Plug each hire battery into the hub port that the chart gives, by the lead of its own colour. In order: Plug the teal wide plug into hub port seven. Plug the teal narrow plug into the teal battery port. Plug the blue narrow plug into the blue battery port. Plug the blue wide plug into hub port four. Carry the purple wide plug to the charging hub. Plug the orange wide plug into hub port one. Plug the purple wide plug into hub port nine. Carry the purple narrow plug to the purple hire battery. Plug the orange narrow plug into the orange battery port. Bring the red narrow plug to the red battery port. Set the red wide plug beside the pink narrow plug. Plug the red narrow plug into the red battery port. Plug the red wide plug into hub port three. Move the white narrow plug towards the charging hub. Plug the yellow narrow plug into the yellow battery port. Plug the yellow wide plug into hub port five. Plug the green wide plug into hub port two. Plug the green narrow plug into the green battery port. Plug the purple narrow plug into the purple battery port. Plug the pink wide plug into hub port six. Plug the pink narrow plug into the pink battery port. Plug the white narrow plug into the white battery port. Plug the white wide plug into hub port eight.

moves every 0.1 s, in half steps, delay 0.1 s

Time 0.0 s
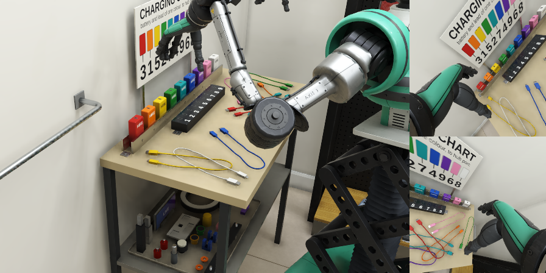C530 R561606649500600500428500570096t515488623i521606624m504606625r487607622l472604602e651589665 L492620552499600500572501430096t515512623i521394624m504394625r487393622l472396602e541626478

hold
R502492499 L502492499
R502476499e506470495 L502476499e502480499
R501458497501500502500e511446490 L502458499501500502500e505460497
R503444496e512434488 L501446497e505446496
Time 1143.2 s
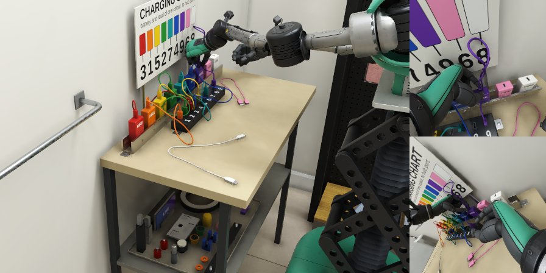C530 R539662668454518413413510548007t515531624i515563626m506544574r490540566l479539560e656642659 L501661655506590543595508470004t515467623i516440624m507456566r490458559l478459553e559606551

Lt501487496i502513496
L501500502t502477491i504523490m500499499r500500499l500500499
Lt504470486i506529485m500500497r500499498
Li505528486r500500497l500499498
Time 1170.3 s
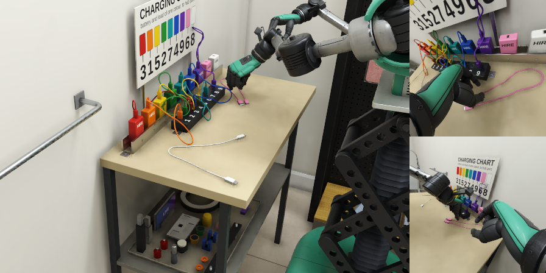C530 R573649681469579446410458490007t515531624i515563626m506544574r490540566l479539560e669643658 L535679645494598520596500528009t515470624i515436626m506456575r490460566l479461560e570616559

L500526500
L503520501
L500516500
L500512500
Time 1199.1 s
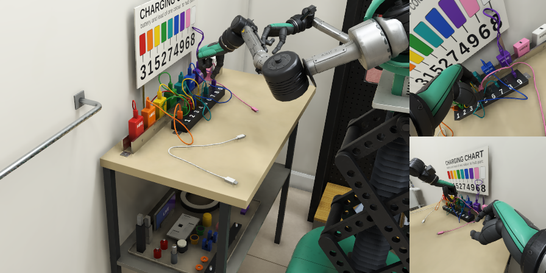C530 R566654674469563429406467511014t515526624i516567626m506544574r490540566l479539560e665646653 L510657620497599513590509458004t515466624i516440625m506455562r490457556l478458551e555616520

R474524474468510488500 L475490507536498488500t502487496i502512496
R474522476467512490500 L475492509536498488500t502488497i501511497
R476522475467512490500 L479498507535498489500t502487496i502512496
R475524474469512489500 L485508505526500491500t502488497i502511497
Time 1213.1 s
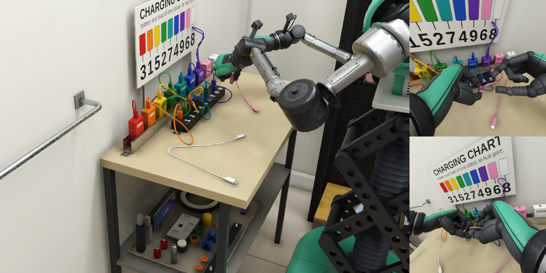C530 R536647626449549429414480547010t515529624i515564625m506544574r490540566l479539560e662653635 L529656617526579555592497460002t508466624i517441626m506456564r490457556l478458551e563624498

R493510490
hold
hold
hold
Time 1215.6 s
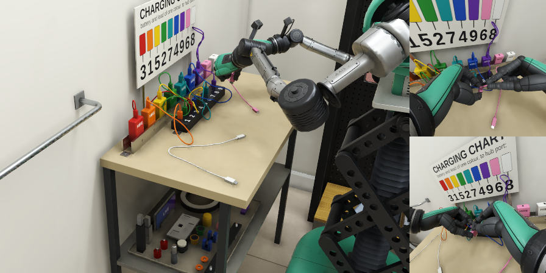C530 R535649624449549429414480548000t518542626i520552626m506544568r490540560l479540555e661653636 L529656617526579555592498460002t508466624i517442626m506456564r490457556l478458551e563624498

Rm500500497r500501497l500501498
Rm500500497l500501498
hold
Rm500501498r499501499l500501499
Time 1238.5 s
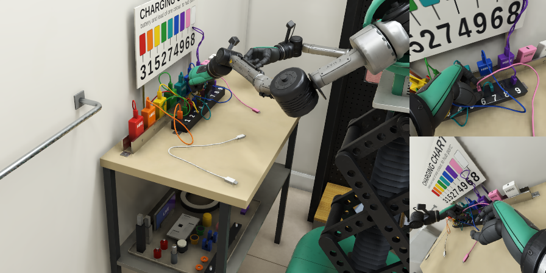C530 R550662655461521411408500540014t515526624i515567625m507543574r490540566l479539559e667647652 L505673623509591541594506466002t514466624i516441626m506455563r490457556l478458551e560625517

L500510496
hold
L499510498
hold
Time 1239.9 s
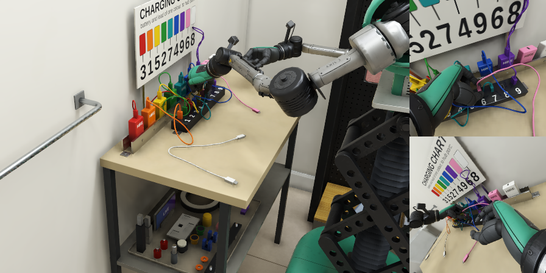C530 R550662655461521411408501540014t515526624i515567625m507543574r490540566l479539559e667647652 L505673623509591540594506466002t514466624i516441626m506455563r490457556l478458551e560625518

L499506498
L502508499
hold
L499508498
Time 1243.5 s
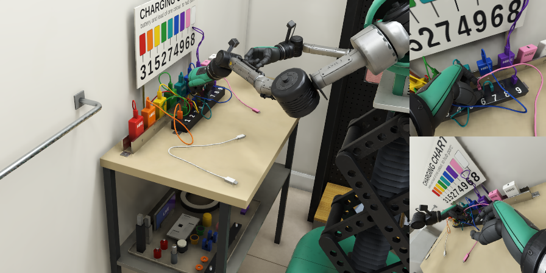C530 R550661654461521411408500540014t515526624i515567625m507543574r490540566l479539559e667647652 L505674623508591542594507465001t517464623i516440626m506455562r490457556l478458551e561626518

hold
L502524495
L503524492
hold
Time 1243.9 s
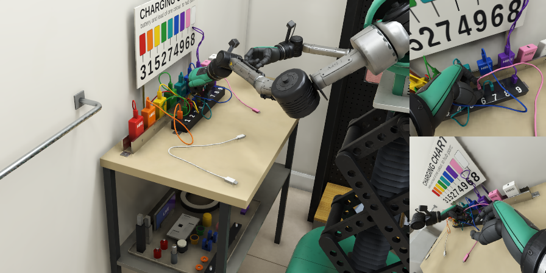C530 R550662654461521411408500540014t515526624i515567625m507543574r490540566l479539559e667647652 L505674623508591542594507465001t517463623i516439626m506455562r490457556l478458551e561626517

L502524495
hold
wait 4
L501526493t504462479i509544473
Lt504461478i509545472
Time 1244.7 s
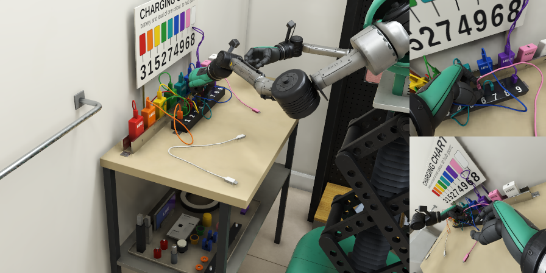C530 R550662654461521411408500540014t515526624i515567625m507543574r490540566l479539559e667647652 L505674622508591542594507465000t517462623i516439626m506455562r490457556l478458551e561626517

L502526495
L501526497
L502526495
L501526493
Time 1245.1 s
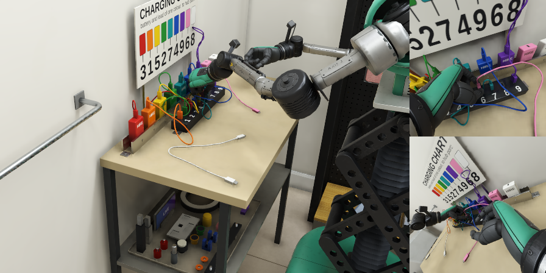C530 R550661654461521411408500540014t515526624i515567625m507543574r490540566l479539559e667647652 L505675622508590542594508465000t518460623i516437627m506455562r490457556l478458551e561626517

hold
L500526496
hold
hold
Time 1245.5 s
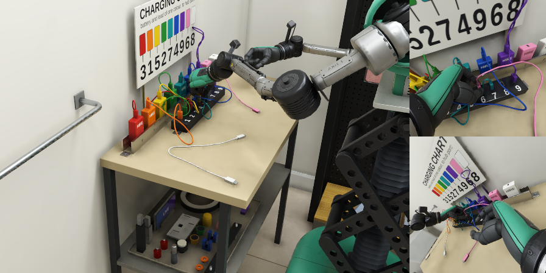C530 R550661654461521411408500540014t515526624i515567625m507543574r490540566l479539559e667647652 L506675622508590542593508465000t518459622i516436627m506455562r490457556l478458551e561626517

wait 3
L500522496t502466481i509548473
L500516496t502467481i509547474
L499514498
L499510498t502469482i509546475
hold
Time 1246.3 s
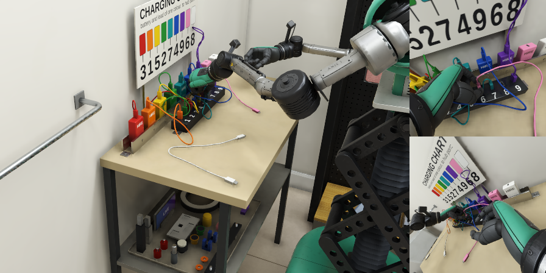C530 R550662655461521411408500540014t515526624i515567625m507543574r490540566l479539559e667647652 L506675622508591541594507465000t518458622i515435627m506455562r490457556l478458551e561626517

hold
hold
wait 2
L502510495t502469483i509545476
L504510494
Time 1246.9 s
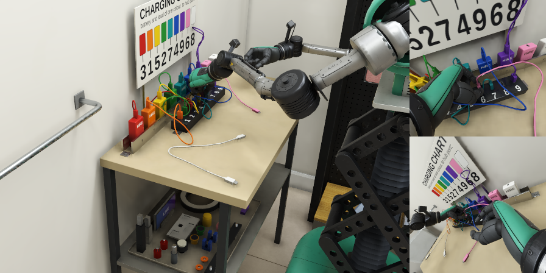C530 R550662655461521411408500540014t515526624i515567625m507543574r490540566l479539559e667647652 L506675622509591541594507465000t518458622i515435627m506455562r490457556l478458551e561626517

L505510496
hold
L505510496
L506510493
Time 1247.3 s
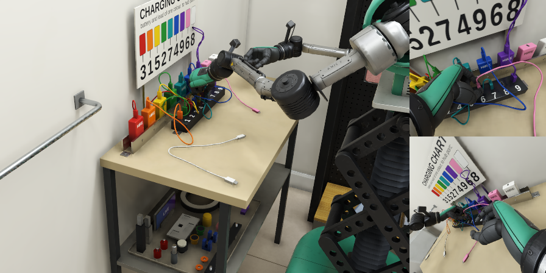C530 R550662655461521411408500540014t515526624i515567625m507543574r490540566l479539559e667647652 L506675622508591541594507465000t518458622i515435627m506455562r490457556l478458551e561626517

hold
L505510496
hold
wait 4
L505510498492500501500t502472485i508544478
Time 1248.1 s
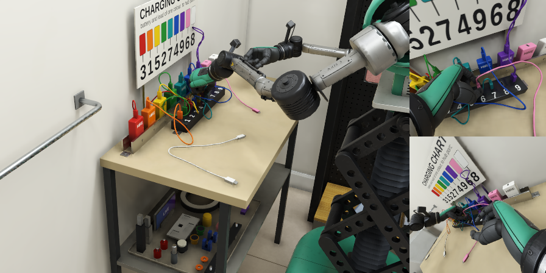C530 R550662655461521411408500540014t515526624i515567625m507543574r490540566l479539559e667647652 L506675622508591541594507466000t517458622i515434627m506455563r490457556l478458551e562627516

L506508499485500505500t502473486i508543479
L504508500481500506500t502474487i508542480
L504508500481500506500t502475487e492488521
L504506500481498506500i507540481
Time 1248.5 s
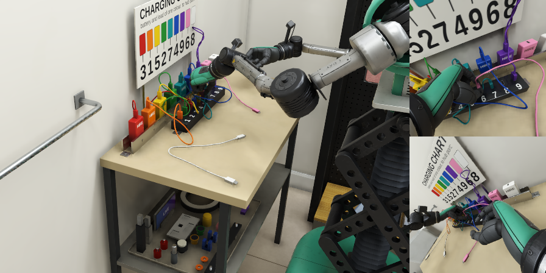C530 R550662655461521411408500540014t515526624i515567625m507543574r490540566l479539559e667647652 L506675622505594534593508465000t517458622i515435627m506455563r490457556l478458551e561626519

L504506500481498506500t502475488
L504508500486500504500
hold
L503508497
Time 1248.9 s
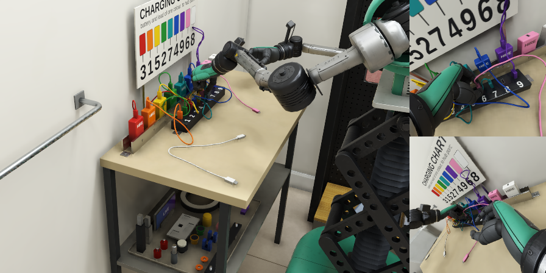C530 R550662655461521411408500540014t515526624i515567625m507543574r490540566l479539559e667647652 L506674623500597524593508464000t517459623i516435627m506455563r490457556l478458551e560624522

Lt502475487i507538482
hold
hold
L501512493t503469484i509543478
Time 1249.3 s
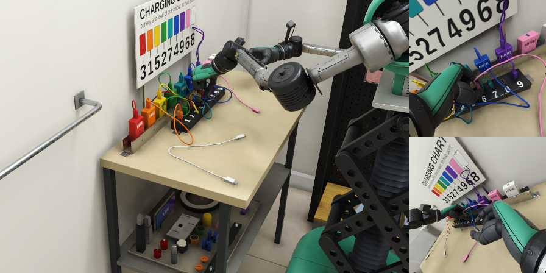C530 R550662655461521411408500540014t515526624i515567625m507543574r490540566l479539559e667647652 L506674623500597523593508464000t517460623i515436627m506455562r490457556l478458551e560624522

L501516493t503468483i509544477
L501518493
L502520495
L501520493i509545476
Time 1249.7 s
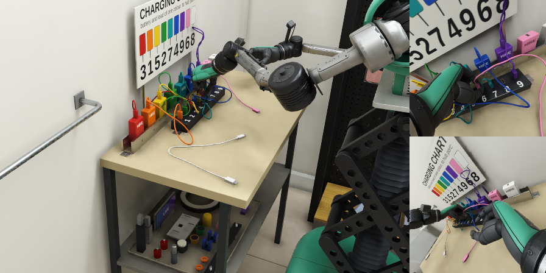C530 R550662655461521411408500540014t515526624i515567625m507543574r490540566l479539559e667646652 L506674623500597524593509464000t517459623i515436627m506455562r490457556l478458551e560624522

L502522490
hold
L501522493
hold
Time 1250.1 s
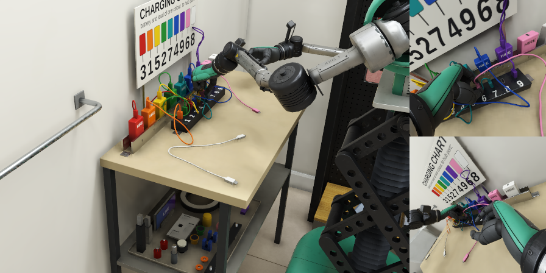C530 R550662655461521411408500540014t515526624i515567625m507543574r490540566l479539559e667646652 L506675622500597524593509464000t517459623i515435627m506455562r490457556l478458551e560624522

hold
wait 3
L500524491497502497500t504466480i510548473
L500524491497506497500t504465479i510548472
L499526494497506497500
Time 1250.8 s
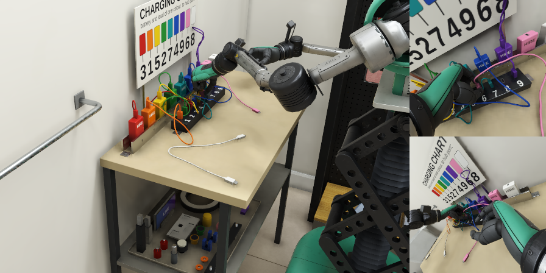C530 R550662655461521411408500540014t515526624i515567625m507543574r490540566l479539559e667647652 L506675622500597524592509463000t518458622i515435627m506455562r490457556l478458551e560624522

L500526496497506497500i510550471
L501524493
L500524489497502497500
L500524491497502497500
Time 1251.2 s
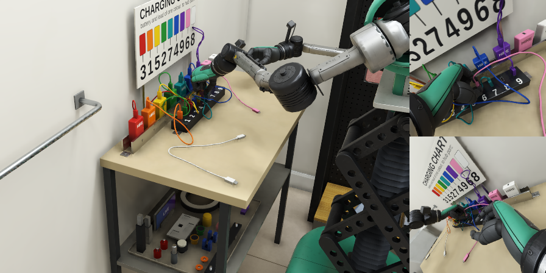C530 R550662654461521411408500540014t515526624i515567625m507543574r490540566l479539559e667647652 L506675622501597524591509459000t519455621i515432627m506455563r490457556l478458551e560624521

L499524494
hold
hold
hold
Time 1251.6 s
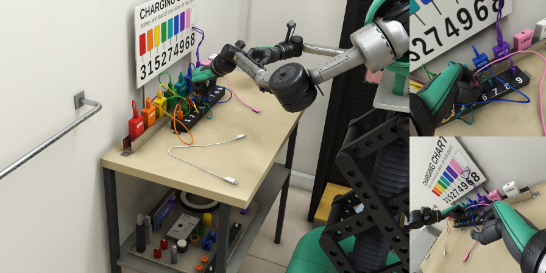C530 R550661654461521411408500540014t515526624i515567625m507543574r490540566l479539559e667647652 L506675622501597524590509458000t519454620i515431627m506455563r490457556l478458551e560624521

hold
hold
L502520495499498503500t501475486i510549475
L505516496502496510500t500478489i508546479
L507512495504494514500t500480490i508544481
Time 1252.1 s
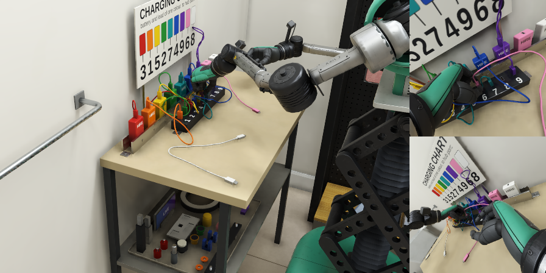C530 R550662655461521411408500540014t515526624i515567625m507543574r490540566l479539559e667647652 L506675622500597524590510458000t519454620i515431627m506455563r490457556l478458551e560624521

L507508495503494512500t500482491i508542482
L507508495501496508500t499483492i507541483
Li507540484
L503508497t500483492i507539484
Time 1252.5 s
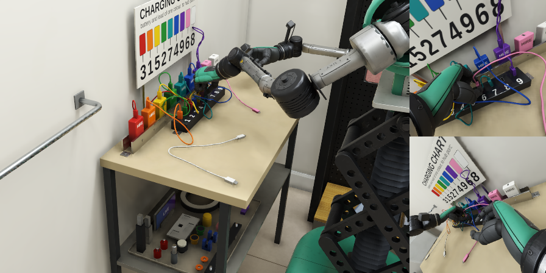C530 R550662655461521411408500540014t515526624i515567625m507543574r490540566l479539559e667647652 L507675622491596527590520461000t519455621i515432627m506455562r490457556l478458551e562627518

Lt500483492i507538485
hold
Li507536485
Lt500482492
hold
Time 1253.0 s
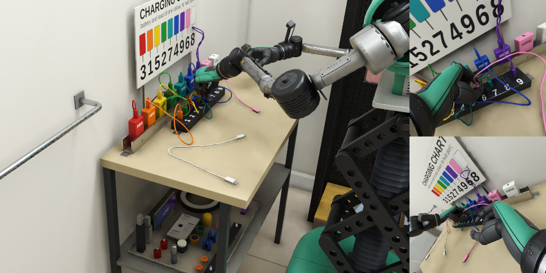C530 R550662655461521411408500540014t515526624i515567625m507543574r490540566l479539559e667646652 L507675622490596528590520462000t518457622i514434627m506455562r490457556l478458551e562627518

Lt500483493i507535486
L501506497t499490496i505527490m500500502r500501502l500501501
L502502499500500500500t498505500i502511496m500501507r500504504l501502505
L502502499t497515502i500499498m500501510r500502508
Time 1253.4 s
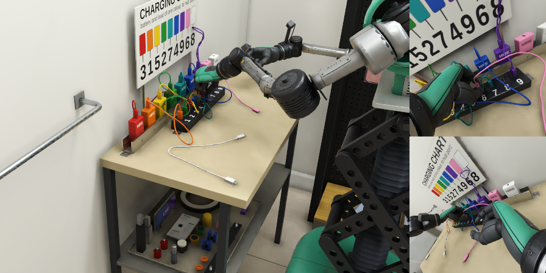C530 R550662655461521411408500540014t515526624i515567625m507543574r490540566l479539559e667647652 L507675622490596528590520462000t518458622i515434627m506455563r490457557l478459551e562627518

Lt498514501i499496498r500501507l501501506
Lt498512501i499494499m500500505r500500506
L500500500t499504500i499497500r500500504l500501502
L494496502500500496500m500500502r500500504l500500502
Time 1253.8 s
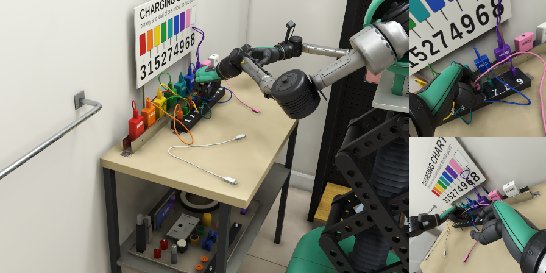C530 R550662655461521411408500540014t515526624i515567625m507543574r490540566l479539559e667647652 L507675622490596528590520462015t515474624i515433625m506457573r490460564l479461558e562627518

L491494504502502490500i500501501l500500501
L488492503502502490500t500499500
L488492503502502490500
hold
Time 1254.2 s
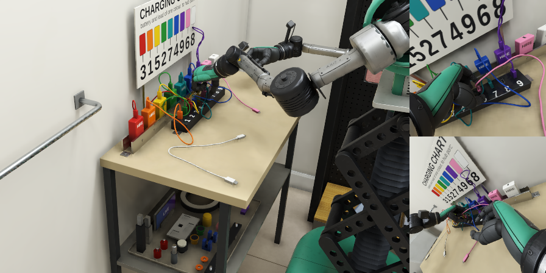C530 R550662655461521411408500540014t515526624i515567625m507543574r490540566l479539559e667647652 L506674622495596528591516461015t515475624i515432626m507457574r490460568l479461560e561625519

Lm499499501r499499500
hold
hold
Lr500500499
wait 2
Lt500496500i500507499m501500500
hold
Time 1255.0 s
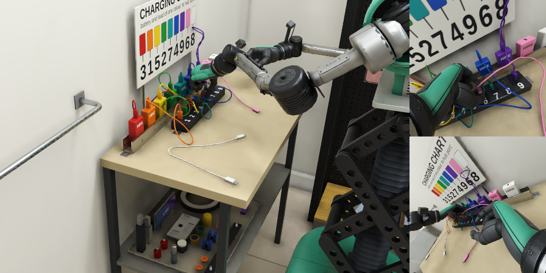C530 R550662655461521411408500540014t515526624i515567625m507543574r490540566l479539559e667647652 L505674623498596529591514461015t515475624i515432626m506456575r490460567l479461560e560625520

Lt500496500i500506500
Lt500496500i500504500
Lt500496500i500504500
Lt500501500i501505500
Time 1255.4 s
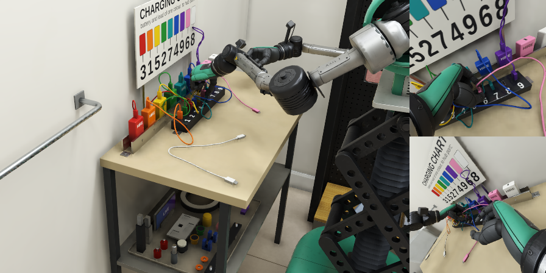C530 R550662655461521411408500540014t515526624i515567625m507543574r490540566l479539559e667647652 L505674623498596529591514461008t515471624i515439625m507456575r490460567l479461560e560625519

Li500503500
Lt501490497i502508497m500500499r500500498l500500499
Lt502480495i503516494m500500497r500500497l500500497
Lt503474491i504521490l501500497
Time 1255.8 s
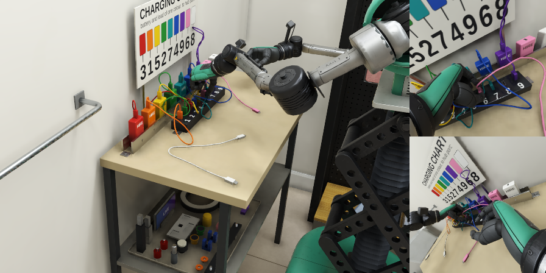C530 R550662655461521411408500540014t515526624i515567625m507543574r490540566l479539559e667647652 L505673623498596529591514461007t515472624i516443626m507456575r490460567l479461560e560625519

Lt502476492m500500497r500500497
Lm500500497r500500497l501499498
Lm500500497l501499498
Lm500500497r500500497l500500498
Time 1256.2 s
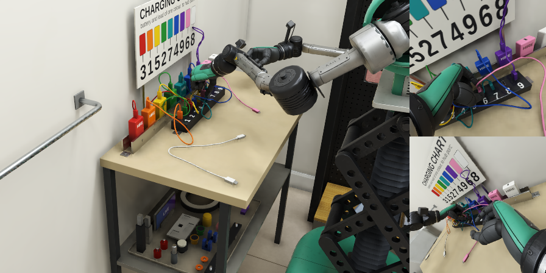C530 R550662655461521411408500540014t515526624i515567625m507543574r490540566l479539559e667647652 L505674623498596529591514461004t515469624i516444625m507456571r490460563l479460556e560625519

Li504521491m500500497l500500498
Lm500500497r500499497l500500498
hold
Lt502476491m500500497r500499497l500499498
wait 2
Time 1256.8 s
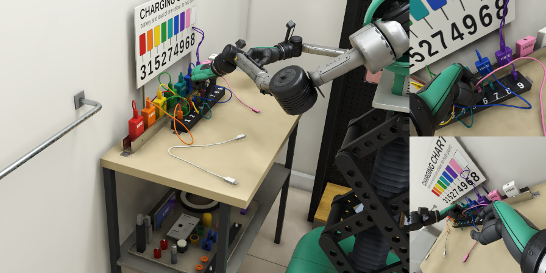C530 R550662655461521411408500540014t515526624i515567625m507543574r490540566l479539559e667647652 L505674623498596529591514461003t515468624i516443625m507456565r490459558l478459552e560625520

Lm500499498r500499499l500499499
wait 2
L497504499t504469487i506529485r500499499
L497508497t504467485i506531483
L497510499t504466485
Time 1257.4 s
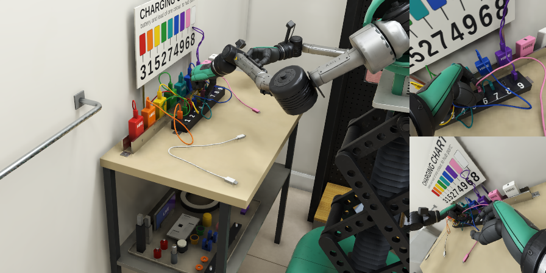C530 R550662655461521411408500540014t515526624i515567625m507543574r490540566l479539559e667647652 L505674623498596529591514461004t515468624i516444625m507455563r490458556l478458551e560625520

L498512501i506531483
L497514499
L497514497
hold
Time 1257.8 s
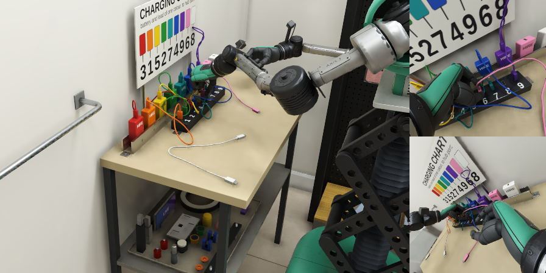C530 R550662654461521411408500540014t515526624i515567625m507543574r490540566l479539559e667646652 L505674623497595530591515461003t515468624i517444625m507455563r490457556l478458551e561625520

L497516497
hold
hold
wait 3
L495516498497500499500t504464483i506533481
